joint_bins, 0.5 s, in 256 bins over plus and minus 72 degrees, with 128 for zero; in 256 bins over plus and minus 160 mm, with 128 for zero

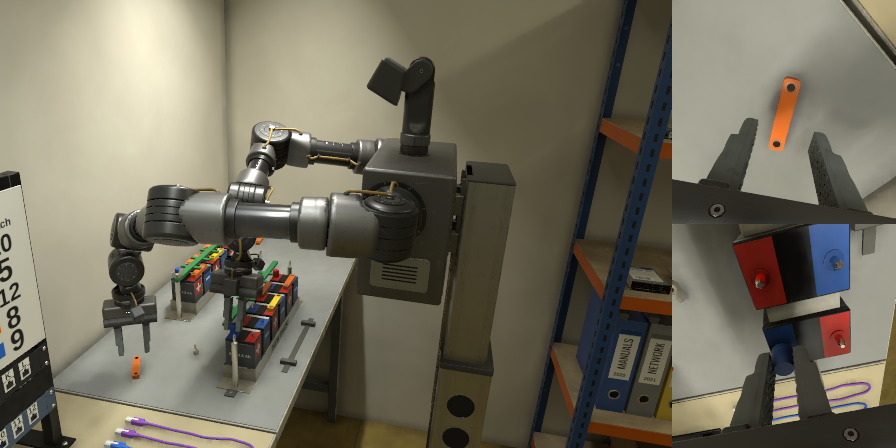R joints 99 -14 -110 92 -53 3 107, 410 156 126, 0 26 -96, -100 -2 0, 17. L joints 92 14 -123 63 -62 16 84, 632 210 58, 0 0 -100, 86 51 0, 44. Torso joints 775. Base. Camera -12 1121 749, 19 -92 -33, -98 -21 5

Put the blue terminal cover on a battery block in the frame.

128 128 128 128 128 127 128 70 128 128 128 128 128 128 128 102 128 128 128 128
